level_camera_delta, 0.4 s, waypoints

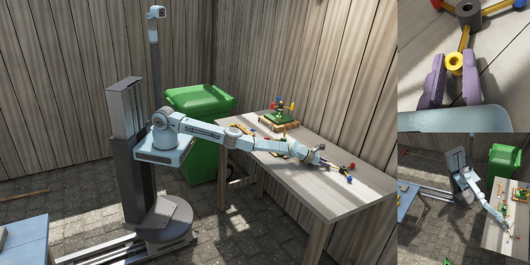R 675 803 1131, 91 32 -26, -27 0 -96, 20. Base. Camera 832, 0 48 88, 100 0 0

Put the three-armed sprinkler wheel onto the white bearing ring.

R485444517500501500480 B500500500
